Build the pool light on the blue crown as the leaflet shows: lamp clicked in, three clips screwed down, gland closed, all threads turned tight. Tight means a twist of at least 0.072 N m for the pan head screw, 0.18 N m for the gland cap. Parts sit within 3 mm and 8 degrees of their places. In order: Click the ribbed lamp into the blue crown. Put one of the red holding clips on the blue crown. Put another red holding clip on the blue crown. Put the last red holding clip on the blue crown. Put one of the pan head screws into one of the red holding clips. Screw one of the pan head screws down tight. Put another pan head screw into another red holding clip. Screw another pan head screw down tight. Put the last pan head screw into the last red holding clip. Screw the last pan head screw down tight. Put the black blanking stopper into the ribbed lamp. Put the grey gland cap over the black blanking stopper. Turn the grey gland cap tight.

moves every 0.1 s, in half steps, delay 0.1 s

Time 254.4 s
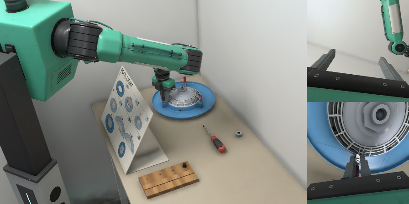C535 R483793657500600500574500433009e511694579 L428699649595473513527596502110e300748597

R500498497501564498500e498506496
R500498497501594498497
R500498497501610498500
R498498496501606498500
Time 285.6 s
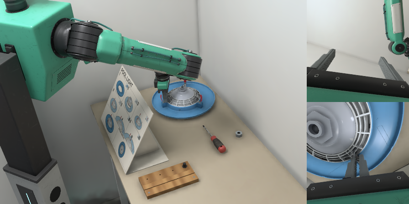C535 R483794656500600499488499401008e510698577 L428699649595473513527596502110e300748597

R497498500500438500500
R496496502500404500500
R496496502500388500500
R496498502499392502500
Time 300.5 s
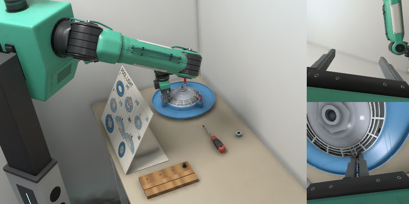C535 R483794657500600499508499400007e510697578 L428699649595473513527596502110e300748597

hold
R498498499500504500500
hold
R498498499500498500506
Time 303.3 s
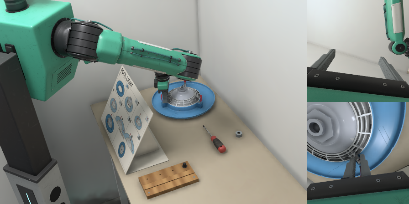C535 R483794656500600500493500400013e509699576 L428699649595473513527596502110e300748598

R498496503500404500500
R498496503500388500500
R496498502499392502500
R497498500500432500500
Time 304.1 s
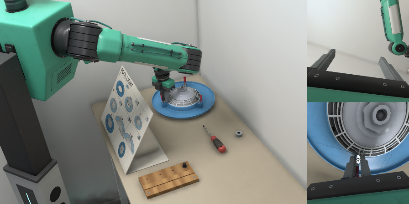C535 R482794657500600500573500432013e511694580 L428699649595473513527596502110e300748598

R498498499
hold
hold
R498498499500514500495
R498498499500532500500
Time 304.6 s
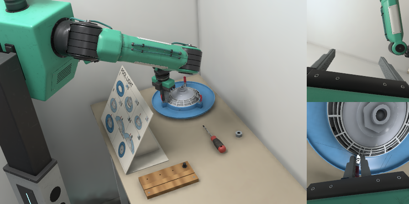C535 R482794657500600500573500431012e511694580 L428699649595473513527596502110e300748598

R500498497501564498500
R498498496501594498500e497512493
R498498496501610498497
R498498496500606500500
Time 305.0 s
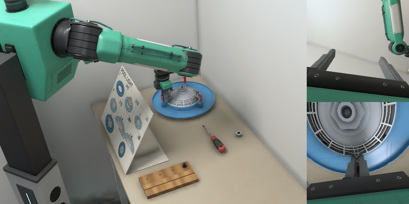C535 R483794657500600500528500404007e510696579 L428699649595473513527596502110e300748598

R498498496500566500500
R497498498500526500500
hold
hold
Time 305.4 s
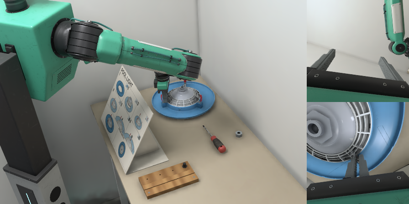C535 R483794656500600500488500401007e510698577 L428699649595473513527596502110e300748597

R497496500500488500506
R497494500500472500500
R497494500500438500500
R496496502500406500500
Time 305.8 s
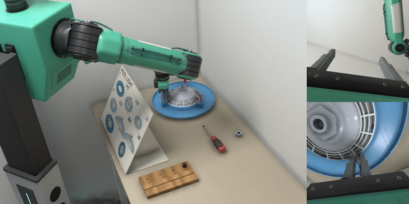C535 R483793657500600500502500400013e510698577 L428699649595473513527596502110e300748597

R498496503500388500500e505476521
R496498502500392500500
R496500502500430500500
R496502499
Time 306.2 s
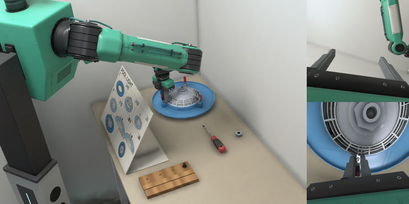C535 R482793657500600500570500428013e511694580 L428699649595473513527596502110e300748598

R498500499500496500500
hold
hold
hold
R497498500500500500487
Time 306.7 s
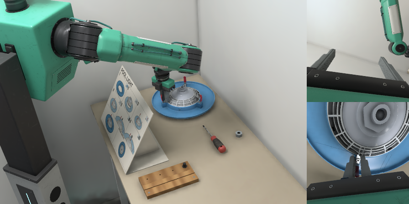C535 R482794657500600500573500432013e511693580 L428699649595473513527596502110e300748598

hold
hold
hold
R497498500500508500500
R498500499500524500500
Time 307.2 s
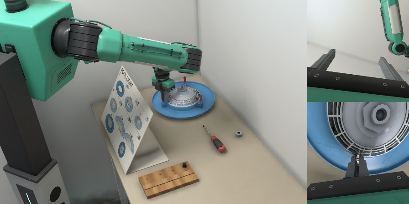C535 R483794657500600500573500432006e511693581 L428699648595473513527596502110e300748598

R497500498500550500500
R498500496501582498500
R498500496501602498500
R498500496500608500500e494518491
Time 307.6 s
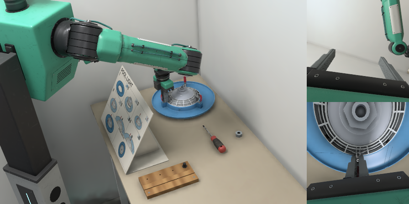C535 R483794657500600500545500411006e510696579 L428699649595473513527596502110e300748598

R498500496500588500500
R497500498500544500500
R498500499
hold
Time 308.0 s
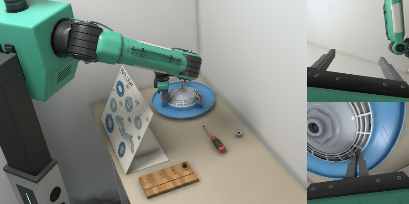C535 R483794657500600500489500401006e510698577 L428699648595473513527596502110e300748597

hold
R498498499500500500510
R498496499500498500507
R497496500498490499500
R497494500498474499500
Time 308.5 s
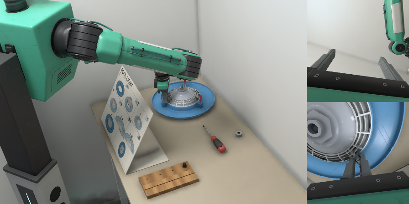C535 R483794657500600500489500401013e510698577 L428699649595473513527596502110e300748597

R496494502500438500500
R496496502500406500500
R496496502500388500500
R496498502500392500500e505476521
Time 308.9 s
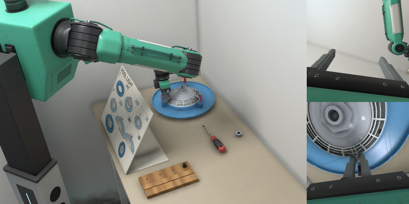C535 R482793657500600500529500404013e510696579 L428699649595473513527596502110e300748597

R496500502500430500500
R497502500
hold
R500498497500500500500
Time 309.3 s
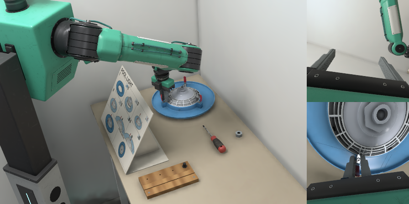C535 R482794658500600500573499432013e511693581 L428699649595473513527596502110e300748597

hold
hold
R497498500500500500487
hold
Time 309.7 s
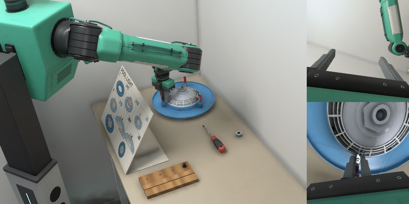C535 R482794657500600500573500432013e511693581 L428699649595473513527596502110e300748597

hold
hold
R497498498500504500500
R497500498500516500500
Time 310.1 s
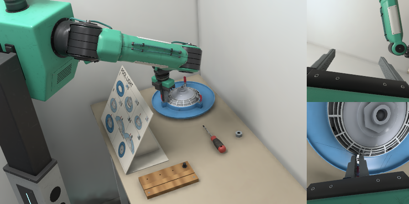C535 R482794657500600500573500432007e511693581 L428699649595473513527596502110e300748597

R497500498500534500500
R498502496501566498500
R498502496501594498500
R498502496500608500500
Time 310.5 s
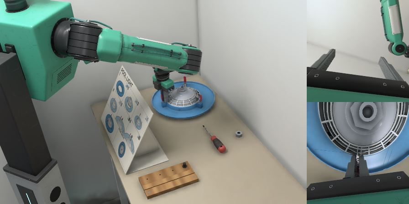C535 R483794657500600500553499415007e510695580 L428699649595473513527596502110e300748598

R498502496502604501500
R497502498502566501500
R497500498501528498500
hold
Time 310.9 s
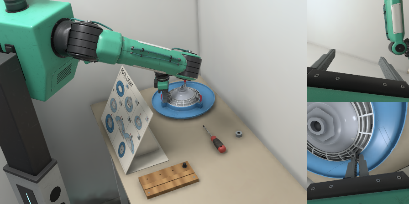C535 R483794657500600500490500400007e509699577 L428699648595473513527596502110e300748598

hold
R496500499500500500510
R497498500500498500506
R496496499500490500500
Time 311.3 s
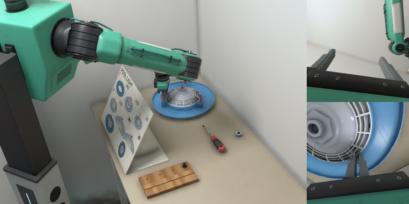C535 R483794657500600500488500401011e509699577 L428699649595473513527596502110e300748598

R497494500500474500500
R497494500500438500500e505484513
R498496503500404500500
R498496503500390500500
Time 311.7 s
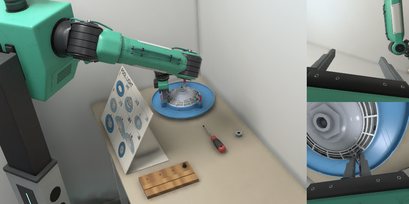C535 R482794657500600500510500401013e510697578 L428699649595473513527596502110e300748597

R496498502499392502500
R497500500500430500500
R497502500
hold
